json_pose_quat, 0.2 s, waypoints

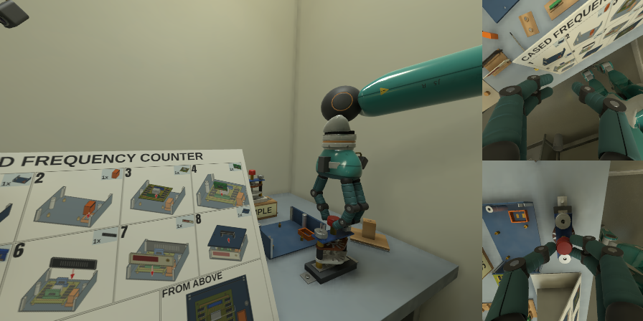R 455 -315 120, 0 1 -100, -100 -9 0, 19, tips 0 -18 146, 12 19 146, -12 18 147. L 421 213 319, 0 1 -100, -51 -86 -1, 29, tips 0 23 145, 12 -22 147, -12 -23 146. Base. Camera 196 -27 278, 95 -29 -11, -29 -96 0
{"right": {"position": [0.455, -0.315, 0.120], "rotation": [0.003, -0.738, 0.675, 0.001], "gripper": 0.019, "thumb": [0.000, -0.018, 0.146], "index": [0.012, 0.019, 0.146], "middle": [-0.012, 0.018, 0.147]}, "left": {"position": [0.421, 0.213, 0.319], "rotation": [0.004, -0.964, 0.267, 0.002], "gripper": 0.029, "thumb": [0.000, 0.023, 0.145], "index": [0.012, -0.022, 0.147], "middle": [-0.012, -0.023, 0.146]}, "base": [0.000, 0.000, 0.000]}

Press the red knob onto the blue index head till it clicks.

{"right": {"position": [0.455, -0.316, 0.124], "rotation": [0.003, -0.738, 0.675, 0.000], "gripper": 0.024, "thumb": [0.000, -0.021, 0.145], "index": [0.012, 0.023, 0.146], "middle": [-0.012, 0.021, 0.146]}, "left": {"position": [0.421, 0.213, 0.318], "rotation": [0.004, -0.964, 0.267, 0.003]}}
